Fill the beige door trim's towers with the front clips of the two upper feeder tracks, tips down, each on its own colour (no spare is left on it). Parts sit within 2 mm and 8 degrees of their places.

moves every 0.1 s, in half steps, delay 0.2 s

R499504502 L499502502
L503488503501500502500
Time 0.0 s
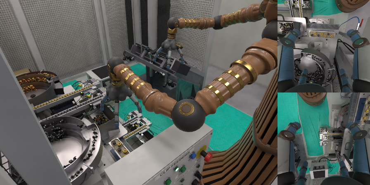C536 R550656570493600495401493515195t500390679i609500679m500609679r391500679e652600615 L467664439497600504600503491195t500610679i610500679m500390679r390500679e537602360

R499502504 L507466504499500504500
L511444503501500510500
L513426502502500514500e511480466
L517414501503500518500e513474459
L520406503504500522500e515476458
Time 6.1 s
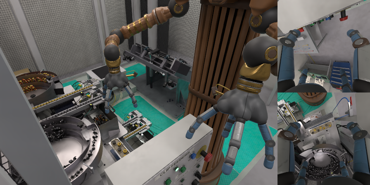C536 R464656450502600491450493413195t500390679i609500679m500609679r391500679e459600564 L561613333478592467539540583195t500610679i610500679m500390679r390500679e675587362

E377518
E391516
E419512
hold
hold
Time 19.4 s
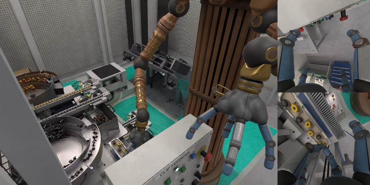C536 R484752432483598486572502430001t500489679i615500677m500510678r385500677e498647545 L561613333478592467539540583195t500610679i610500679m500390679r390500679e675587362

R478504481
R492498497
Rt500506496m500491495
R499500506t500504498i502500500m500494497r498500500
R498502504t500503498i506500498m499496498r494500498
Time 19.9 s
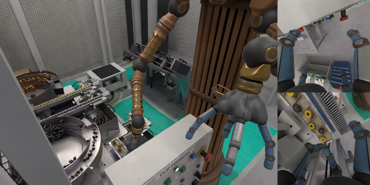C536 R480755424485598484572499430001t500489679i615500677m501510678r385500677e497645535 L561613333478592467539540583195t500610679i610500679m500390679r390500679e675587362

R494506501i508500496r492500496
R488510499i508500496r492500496
R486512496i507500496r494500496
R486514496
R490518499r497500498
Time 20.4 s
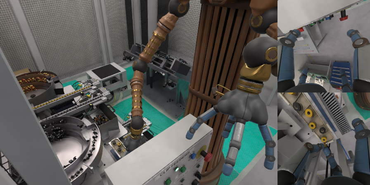C536 R477757422485597483572499430001t500489678i625500672m500510679r375500672e497644532 L561613333478592467539540583195t500610679i610500679m500390679r390500679e675587362

R496520502
R500518504
R499514506
R499508506
R501506506
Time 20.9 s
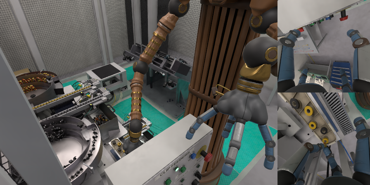C536 R476761421485597483572499430001t500489678i627500671m500510679r372500670e498644529 L561613333478592467539540583195t500610679i610500679m500390679r390500679e675587362

hold
R501504506
R501504506
R501504506
R501504506
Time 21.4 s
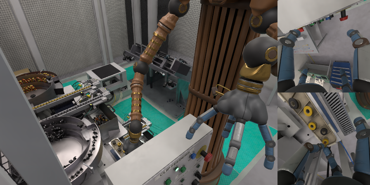C536 R476763421485597483572499430001t500489678i627500671m500510679r372500670e499644528 L561613333478592467539540583195t500610679i610500679m500390679r390500679e675587362

R501506506
R501506506
R501506506
hold
hold
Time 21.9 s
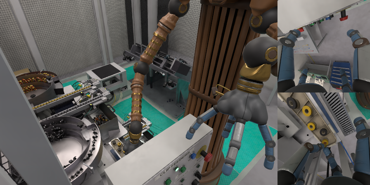C536 R476764421485597483572499430001t500489678i627500671m500510679r372500670e499644527 L561613333478592467539540583195t500610679i610500679m500390679r390500679e675587362

hold
hold
hold
R501500508
hold
R503500508
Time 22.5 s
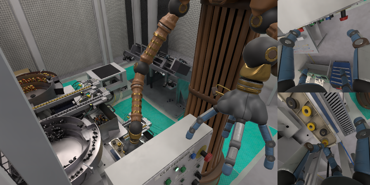C536 R476764421485597483572499430001t500489678i627500671m500510679r372500670e499644527 L561613333478592467539540583195t500610679i610500679m500390679r390500679e675587362

hold
hold
R499506506
R501514506
R501516506
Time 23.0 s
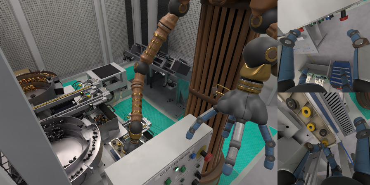C536 R476764422485597483572499430001t500489678i627500671m500510679r372500670e499645527 L561613333478592467539540583195t500610679i610500679m500390679r390500679e675587362

R503514506
R501510506
Ri501500499r499500500
Rt500501499i506500497m500498498r495500497
Rt500497500i512500492m500503500r488500492
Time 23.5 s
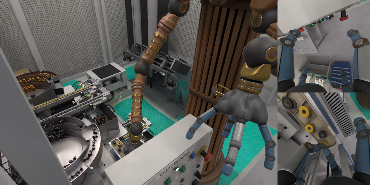C536 R476768421485597483572499430001t500489678i627500671m500510679r372500670e501645525 L561613333478592467539540583195t500610679i610500679m500390679r390500679e675587362

Rt500495500i516500488m500506500r485500489
Rt500494501i512500490m500506501r487500490
Rt500494502m500506502r493500494
R503498508t500494502m500503501
R503480508t500494502m500501500
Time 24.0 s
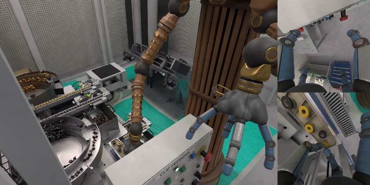C536 R476768421485597483572499430009t500487677i644500659m500515678r355500659e501645525 L561613333478592467539540583195t500610679i610500679m500390679r390500679e675587362

R507460513t500498501e483486492
R520450531502500502500t500502500e474486515
R536446551e477494540
R544448568500500502500e472488551
R545452580500502504500e473486557
